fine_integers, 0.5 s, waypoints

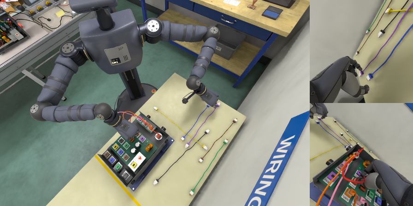R 532 -38 125, 1 4 -100, 78 62 3, 0, tips 15 42 125, 16 54 126, 7 45 63, -10 43 56, -22 42 51. L 479 440 38, -15 37 -92, -89 -46 -4, 32, tips 15 -14 124, 15 -80 126, 6 -44 74, -10 -40 66, -22 -39 59. Base. Camera 762 62 862, -44 6 -90, 30 95 -8
53227,-3844,12535,-13646,-28189,-557,0,1536,4242,12543,1613,5438,12586,660,4503,6258,-1049,4258,5564,-2211,4203,5088,47850,44001,3793,-24457,14811,4733,3222,1480,-1438,12419,1490,-7951,12554,633,-4369,7396,-985,-4037,6609,-2161,-3887,5940,0,0,0

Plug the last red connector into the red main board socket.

53243,-3829,12665,-13653,-28197,-581,0,1618,5709,12041,1795,4117,12088,659,4501,6245,-1071,4268,5552,-2169,4201,5093,47841,44711,3262,-24729,14226,4874,3241,1486,-1447,12421,1537,-7973,12505,635,-4361,7345,-991,-4010,6568,-2122,-3935,5907,2,0,4
